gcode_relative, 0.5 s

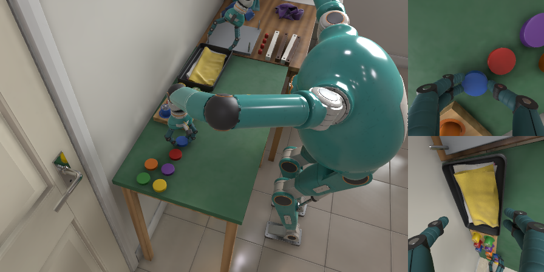R 533 -271 136, 40 32 -86, -92 14 -38, 100, tips 0 -59 146, 12 58 147, -12 57 147. L 521 260 25, -1 0 -100, 71 70 -1, 38, tips 0 27 144, 12 -27 146, -12 -29 146. Base. Camera 181 1010 1009, 21 -62 -76, -94 -33 1

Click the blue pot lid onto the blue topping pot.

T1 G91 G1 X0.0 Y0.0 Z0.0 A0.0 B0.0 C0.0 S99.7
T2 G91 G1 X17.2 Y-15.5 Z56.3 A0.0 B0.0 C0.0 S23.4
